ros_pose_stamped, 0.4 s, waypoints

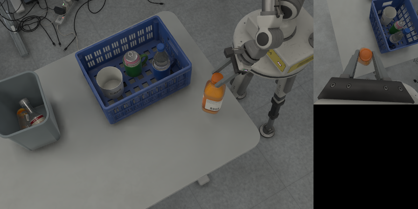R 386 115 341, 50 -20 -84, -36 -93 1, 40. Camera 819 557 1439, -17 -38 -91, -88 48 -4
pose: {position: {x: 0.3858, y: 0.1146, z: 0.3412}, orientation: {x: 0.944, y: -0.173, z: 0.275, w: 0.053}}
gripper: {position: 0.0395}

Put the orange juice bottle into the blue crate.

pose: {position: {x: 0.4374, y: 0.0633, z: 0.4112}, orientation: {x: 0.943, y: -0.173, z: 0.279, w: 0.052}}
gripper: {position: 0.0296}
